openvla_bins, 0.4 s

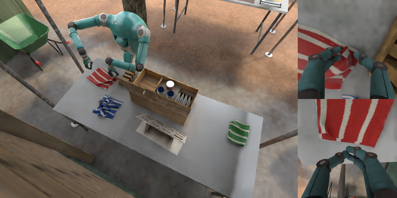R -646 -347 1717, 3 50 87, -42 79 -44, 0, tips 0 -4 143, 12 5 146, -12 4 146. L -383 -257 1711, 2 48 87, 96 24 -16, 30, tips 0 25 145, 12 -23 147, -12 -23 147. Base. Camera 1382, -3 -49 -87

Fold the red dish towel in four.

128 128 128 128 128 128 1 128 129 129 128 128 128 128 127 128 128 125 122 128 128 128 62 128 128 128 128 128 128 128 128 128 128 128 128
